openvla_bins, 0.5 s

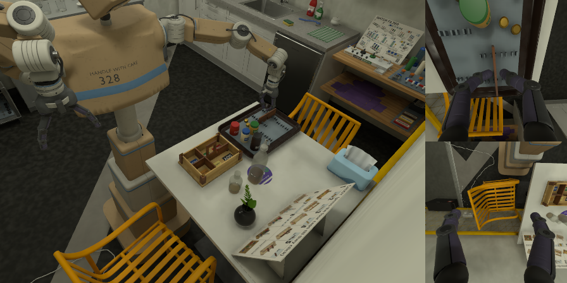R -397 -22 740, -6 69 72, 77 -43 48, 126, tips 0 -74 146, 0 74 147. L 289 -185 1437, -8 69 71, -63 -59 50, 12, tips 0 15 146, 0 -14 147. Base. Camera 1947, 6 -69 -72

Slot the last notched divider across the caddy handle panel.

128 128 128 128 128 128 255 128 128 128 128 128 128 133 133 137 127 127 125 25 128 128 128 128 128 128 128 128 128
